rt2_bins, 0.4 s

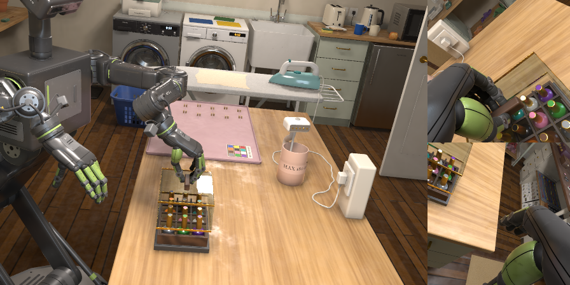R 387 -314 1057, 0 0 -100, 99 15 0, 96, tips 15 -12 123, 21 106 124, 4 106 125, -13 107 122, -28 104 102. L 546 -61 1013, 6 0 -100, -93 -37 -6, 9, tips 15 -36 123, 20 -60 125, 4 -60 125, -12 -60 122, -28 -57 109. Base. Camera 969 -1081 1626, -30 86 -41, 92 38 11

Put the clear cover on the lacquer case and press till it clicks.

0 128 128 128 128 128 128 0 128 128 128 128 128 128 128 128 128 128 128 128 128 128 128 128 128 121 128 128 128 255 128 128 128 128 128 128 128 128 128 128 128 128 128 128 128 128 128 128
